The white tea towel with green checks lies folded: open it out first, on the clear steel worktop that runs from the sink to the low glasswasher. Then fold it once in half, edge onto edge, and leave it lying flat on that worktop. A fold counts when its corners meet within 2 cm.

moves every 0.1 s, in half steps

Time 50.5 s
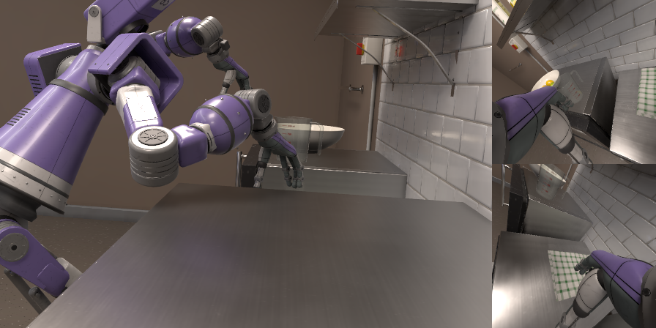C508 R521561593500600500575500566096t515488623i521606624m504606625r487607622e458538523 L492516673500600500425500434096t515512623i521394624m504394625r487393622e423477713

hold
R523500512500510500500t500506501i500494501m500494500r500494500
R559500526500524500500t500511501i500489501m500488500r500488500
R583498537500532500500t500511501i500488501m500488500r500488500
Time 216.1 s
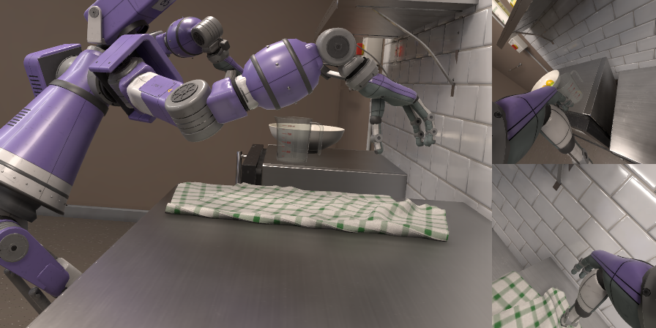C508 R574525519521597490597482519084t511498625i525596626m502599626r487600622e477515525 L492516673500600500425500434096t515512623i521394624m504394625r487393622e424478713

R454520449505516508500r501505498
R453520450505516508500t502496499i498505499
R455522454505514508500i499501500m501500500e471516487
R458522458505514508500t501500501i499500501e471512487
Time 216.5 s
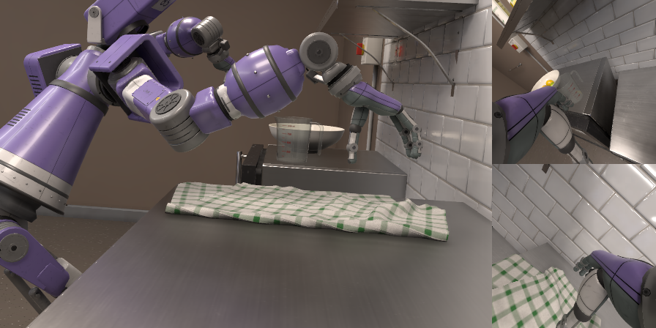C508 R563529508514599492599486507096t514491623i522603624m503603625r487602621e470520522 L492516673500600500425500434096t515512623i521394624m504394625r487393622e424478713

R459522459505514508500
R459522459505514508500i499499501
R458524461505514508500
R458526461504514505500
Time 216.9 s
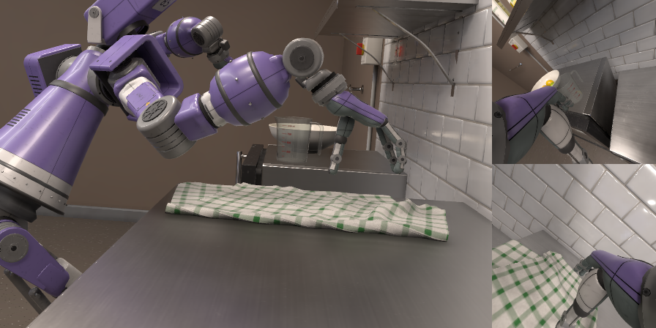C508 R555534500509599494600491497096t515491624i521603625m504603625r487602621e465523520 L492516673500600500425500434096t515512623i521394624m504394625r487393622e424478713

R460526462504514505500
R461526460505514508500
R461524460505514508500
R458526461504514505500
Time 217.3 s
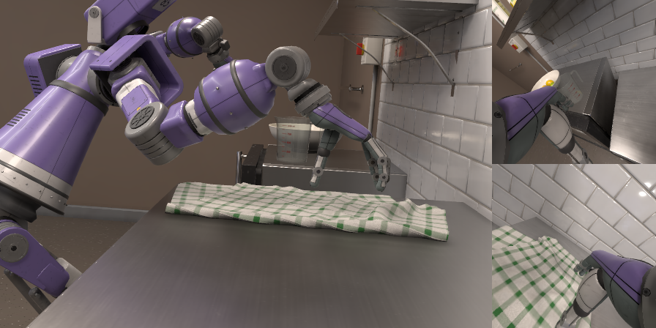C508 R545540491504600497599496485096t515491624i521602625m504603625r487602621e459526519 L492516673500600500425500434096t515512623i521394624m504394625r487393622e424478713

R458526461504512505500
R460524462505512508500
R469520470503512507500
R483512482
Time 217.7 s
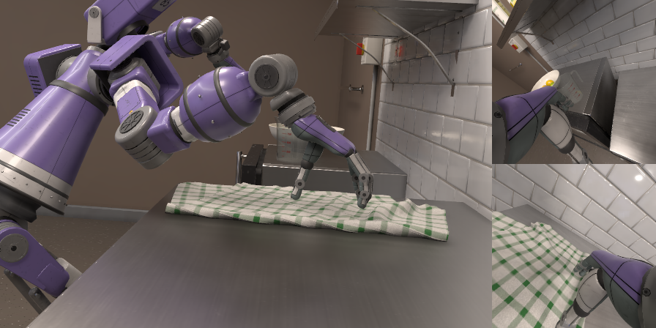C508 R537545484500600500597500476096t515491624i521602625m504603625r487602621e455528518 L492516673500600500425500434096t515512623i521394624m504394625r487393622e424478713

hold
hold
hold
R502506501
R500518500
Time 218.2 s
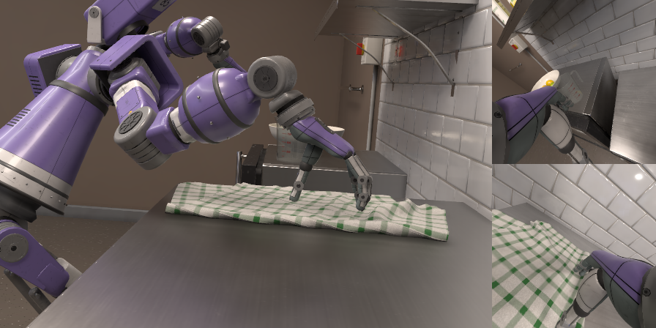C508 R537546484500600500597500476096t515491624i521602625m504603625r487602621e454529518 L492516673500600500425500434096t515512623i521394624m504394625r487393622e424478713

R500530500
R500534500
R500528500
R500516500
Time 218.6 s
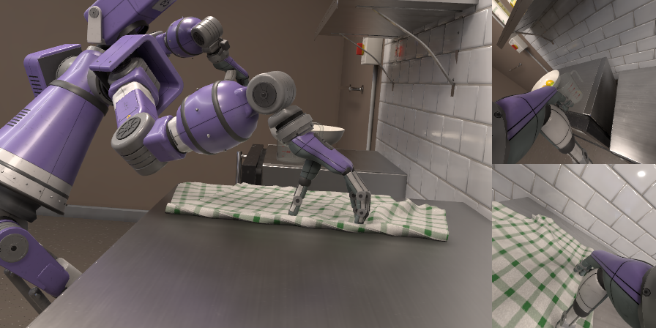C508 R537552484500600500597500476096t515491624i521602625m504603625r487602621e453532519 L492516673500600500425500434096t515512623i521394624m504394625r487393622e424478713

R500508500
R499504502
R500504500
hold
R500502500
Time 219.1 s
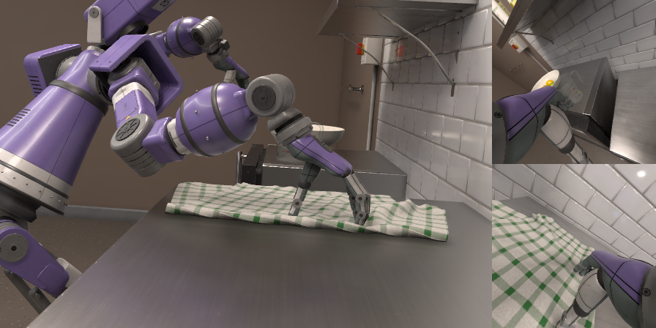C508 R537553484500600500597500476096t515491624i521602625m504603625r487602621e453532519 L492516673500600500425500434096t515512623i521394624m504394625r487393622e424478713

hold
hold
R502502492m501499500
R508504475
R512504461502502501500
